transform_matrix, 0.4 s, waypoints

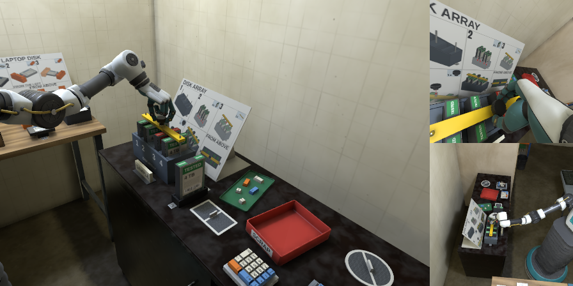R 647 -403 200, 0 0 -100, 26 -97 0, 32, tips 15 24 125, 24 72 125, 6 71 126, -10 40 66, -22 39 60. Base. Camera -205 -880 638, 84 26 -48, 32 -94 6
matrix: 0.965 0.262 0.002 0.647 0.262 -0.965 0.001 -0.403 0.003 -0.001 -1.000 0.200; gripper: 0.032; thumb: 0.015 0.024 0.125; index: 0.024 0.072 0.125; middle: 0.006 0.071 0.126; ring: -0.010 0.040 0.066; little: -0.022 0.039 0.060
base: 0.000 0.000 0.000

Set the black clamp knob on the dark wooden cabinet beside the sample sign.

matrix: 0.956 0.292 -0.001 0.647 0.292 -0.956 -0.002 -0.404 -0.001 0.002 -1.000 0.202; gripper: 0.013; thumb: 0.019 0.057 0.112; index: 0.022 0.055 0.121; middle: 0.005 0.054 0.119; ring: -0.010 0.040 0.063; little: -0.021 0.039 0.057
